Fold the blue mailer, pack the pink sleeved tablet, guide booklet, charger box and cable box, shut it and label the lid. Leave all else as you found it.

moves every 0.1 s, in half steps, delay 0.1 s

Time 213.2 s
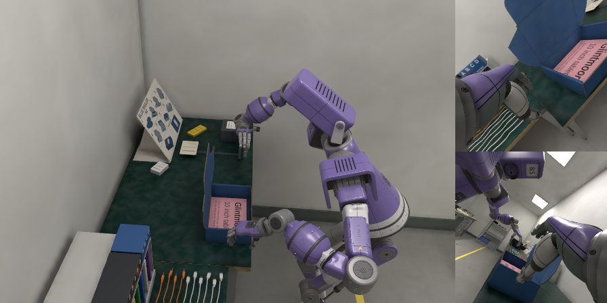C535 R531779641499556417499417444096t515490623i521603625m504604625r488604622e584728690 L525790510488599506592513463052t515487625i521420625m504420625r488418622e607753449

L539502421497494497500e581550527
L553504402496492495500e598546532
L550504398498492494500
L536506407498492494500
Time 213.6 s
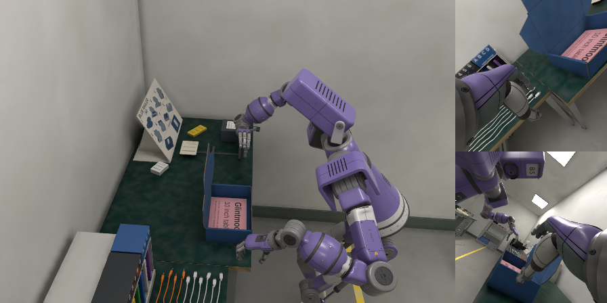C535 R531779641499556417499417444096t515490623i521603625m504604625r488604622e584728690 L532790495489599504593512466052t515487625i521420625m504420625r488418622e625764454

L519506432
L512504454
L507502477497498499500
hold
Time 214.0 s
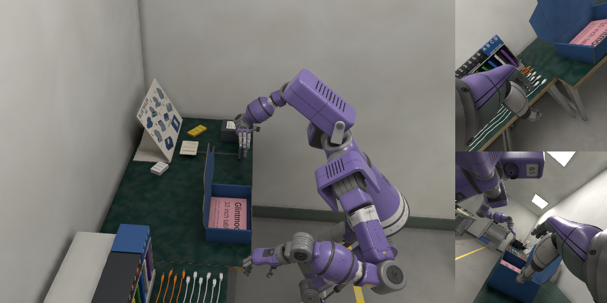C535 R531779641499556417499417444096t515490623i521603625m504604625r488604622e584729690 L537791479491600503595509470052t515487625i521420625m504420625r488419622e633767458

hold
hold
hold
R496500501503504501500
R491498503503508503500
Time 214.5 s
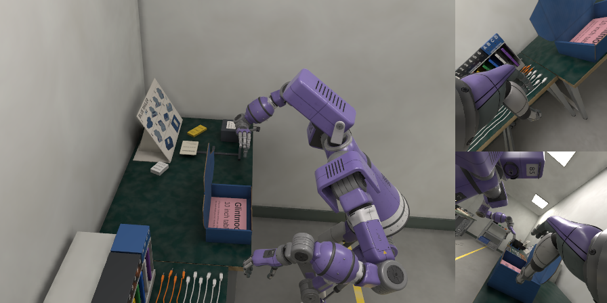C535 R531779641499556417499417444096t515490623i521603625m504604625r488604622e584729690 L538791479492600502595509470052t515487625i521420625m504420625r488419622e634767458

R484498508504516505500
R474496511506522506500
R468494517510530509500
R461492522512536511500e537486515
